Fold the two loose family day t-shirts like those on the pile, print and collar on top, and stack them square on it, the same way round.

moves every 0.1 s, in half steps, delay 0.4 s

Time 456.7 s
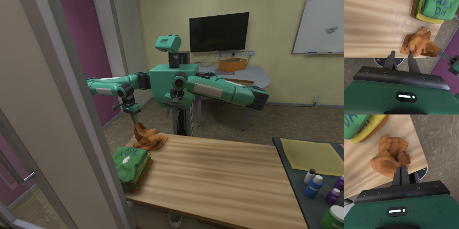C528 R436627463510599498420509560002e352577512 L492609440475597507407474527037e595583430

hold
R499500503
hold
hold
hold
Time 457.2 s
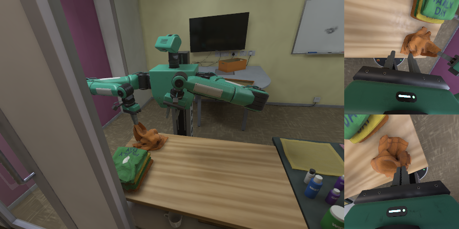C528 R436627462510599498420509560002e352578512 L492609440475597507407474527037e595583430

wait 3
R508468498496506497500 L513490500507490506500
R514436496493514494500 L524482495511480510500
R518424496492516493500 L529480495512476512500
R516426497492516493500 L527482496513474514500
R514430498495518494500e505466502 L524482495513474514500
R514430496495518494500e504462505 L523480493512476512503
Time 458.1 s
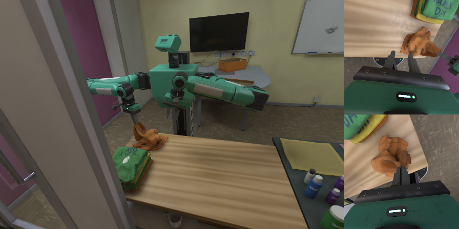C528 R436623462511599496422511562002e352575512 L493608439472596509407471521037e599583431

R514430496492518493500e506468504 L522480496512476512500
R512430497492518493500 L519480498512476512500
R510432498492516493500 L517480499513476514500
R512434497492516493500 L516480497513476514500
R512434497496516491500 L514480498515480513500
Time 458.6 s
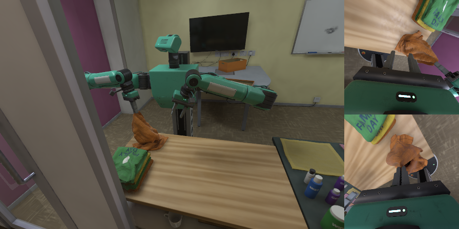C528 R441603461516598487435520573002e353566514 L500603437458590511409459495040e611586437

R512436497498516490500 L513480498517484512500
R509438496498516490500e508472503 L513480498517484512500
R509438496495516489500 L513478498518484514503
R510438498497516488500 L512478501518484514500
R510440498498516490500 L510480502517484512500
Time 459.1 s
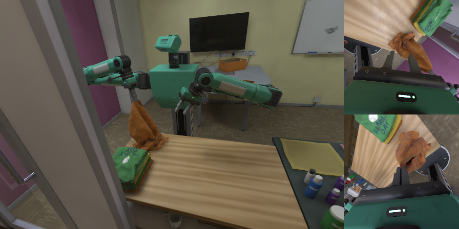C528 R444585459521595479449529581002e355559514 L505597436445583513418450470040e620588444

R509440496498516490500 L509480500517486512500
R507440497497516488500 L509478500518486514500
R507440497497516488500e510474506 L507478501518484514500
R507438497497516488500 L507480501518484514500
R505438497495516489500 L507482501518486514500
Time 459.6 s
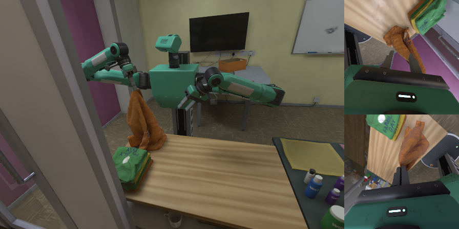C528 R446568458527592473465536587002e357552515 L508592436434573516431448450043e627590450

R505438497498516490500 L505482502519486513500
R505438497498516487500 L504482503521488512500
R505438497500518487500 L504482503526490512503
R504436498500518487500 L503484501528490513500e514500516
R504436498500516487500 L503484501528490513500e514504516
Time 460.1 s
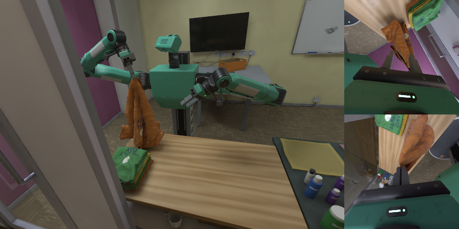C528 R448550456532588465484541590002e360545516 L510587435421559518447451431043e633591455

R504436498499516485500 L504484503526490512500e510510513
R504436498501516484500 L502486504526490512500e508508512
R502434499502518486500 L502484504528490513500e511506515
R502434499500518487500 L502484504528492513500
R502434499500516487500e518472505 L502486504527492514500
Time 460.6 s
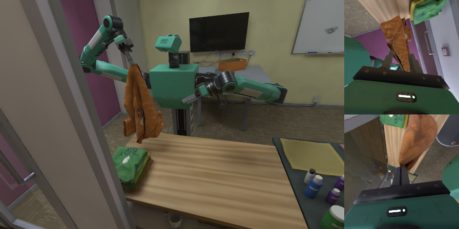C528 R450534455537584461502542591002e363539517 L511583435414546523459464416046e637593460

R501438497500516487500e516472506 L502488504526490512500
R500462500500510491500 L500492504
hold
L496498502500500500500
hold
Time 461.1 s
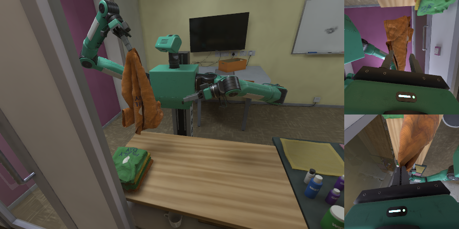C528 R450517454541580456522538590002e368531518 L512579435407529524470483406046e640594465

hold
hold
R500498504 L500498504
R498498505 L498498505
hold
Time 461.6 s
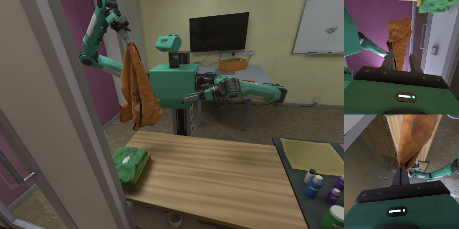C528 R450514454542579455526538589003e368531518 L511579435406526524472486405046e641594465

hold
hold
hold
hold
hold
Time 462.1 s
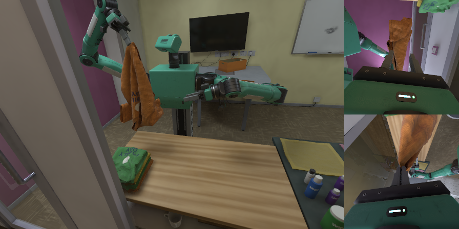C528 R450514454542579455525538589003e368531518 L511579436406526524472486405046e641594465

hold
hold
B500503500
B500511500
B500522500
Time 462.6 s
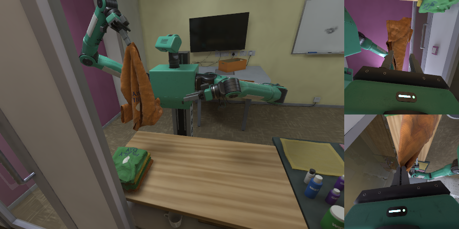C528 R450514454542579455525538589003e368531518 L511579436406526524472486405046e641594465

L507500501501500502500 B500533500
B500543500
B500552500
B500558500
B500562500
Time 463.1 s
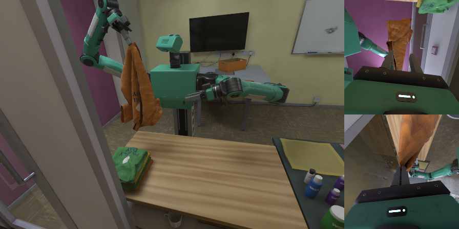C528 R455514453543578455526538589002e377531516 L516579434407527524472486405046e649594462

B500565501
B500565501
B500563500
B500559500
B500553500
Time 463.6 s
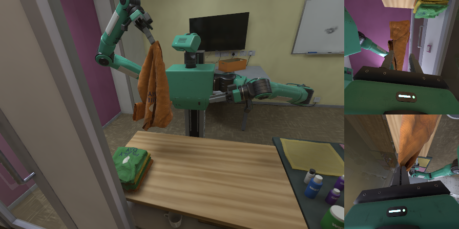C528 R486514444542578455525538589003e407531507 L547579425406526524472487405046e680594453

B500544501
B500535501
B500525500
B500513500
hold
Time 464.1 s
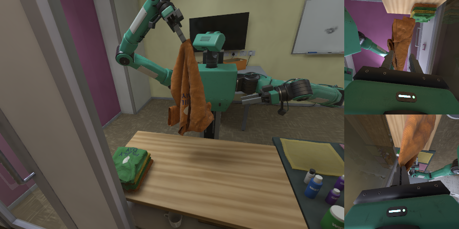C528 R518514434542579455525538589003e437531498 L578579416406525524472487405046e709594445

hold
hold
hold
hold
R501498502 L501498502
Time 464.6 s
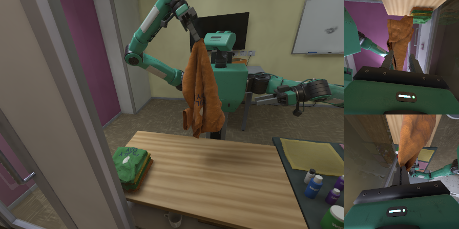C528 R526514432542579455525538589003e443531496 L587579414406526524472487405046e716594443

R495498504 L497498504
hold
hold
hold
hold
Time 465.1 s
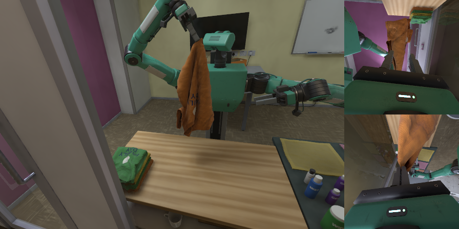C528 R526514432542579455525538589002e443531496 L587579414406526524472487405046e716594443

hold
hold
hold
hold
hold
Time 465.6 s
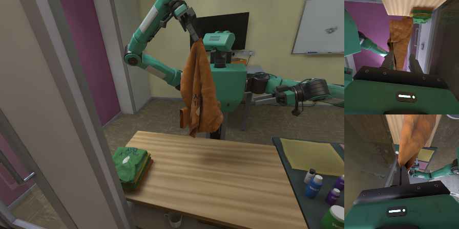C528 R525514432542579455525538589003e443531496 L586579414406526524472487405046e716594443

hold
hold
hold
hold
hold
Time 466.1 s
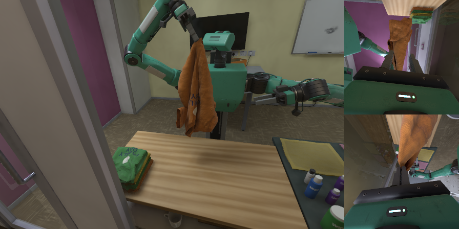C528 R525514432542579455525538589003e443531496 L586579414406526524472487405046e716594443

hold
hold
hold
hold
hold
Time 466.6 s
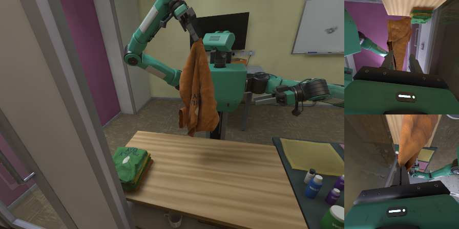C528 R525514432542579455525538589003e443531496 L586579414406526524472487405046e716594443

hold
hold
hold
hold
hold
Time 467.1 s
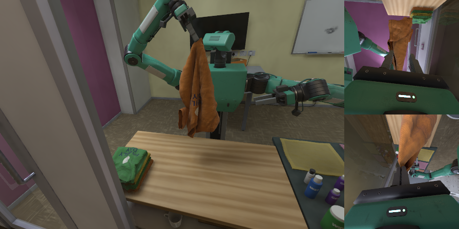C528 R525514432542579455525538589003e443531496 L586579414406526524472487405046e716594443

hold
hold
hold
hold
hold
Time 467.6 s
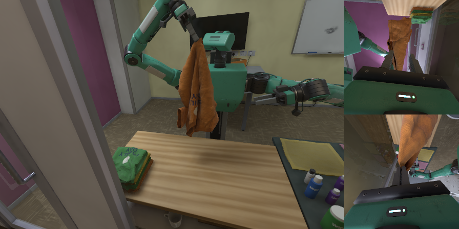C528 R525514432542579455525538589003e443531496 L586579414406526524472487405046e716594443

hold
hold
hold
hold
hold
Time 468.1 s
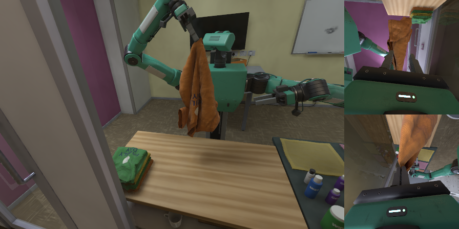C528 R525514432542579455525538589003e443531496 L586579414406526524472487405046e716594443

hold
hold
hold
hold
hold
hold
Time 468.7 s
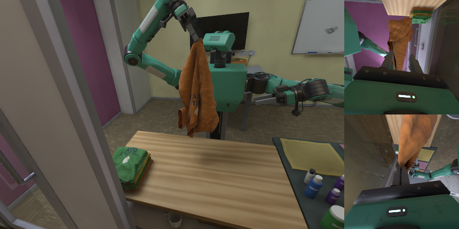C528 R525514432542579455525538589003e443531496 L586579414406526524472487405046e716594443

hold
hold
L483482515503500501497
L465464525505500502495
L458458529505500502500
